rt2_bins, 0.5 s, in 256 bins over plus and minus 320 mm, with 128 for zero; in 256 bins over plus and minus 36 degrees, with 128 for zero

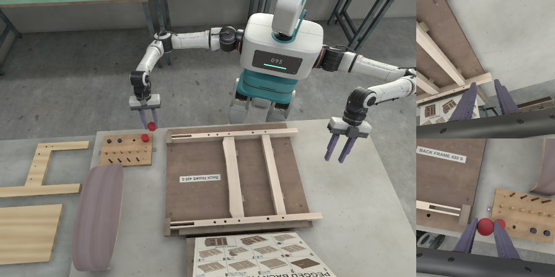R 492 -498 956, 26 9 -96, 38 -93 1, 38. L 484 309 1058, 50 5 -87, -10 99 0, 43. Base. Camera 982 -70 1911, -46 -13 -88, -28 96 0

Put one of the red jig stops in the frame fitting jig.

0 114 165 131 128 128 223 199 128 128 128 128 128 128 170 128 128 128
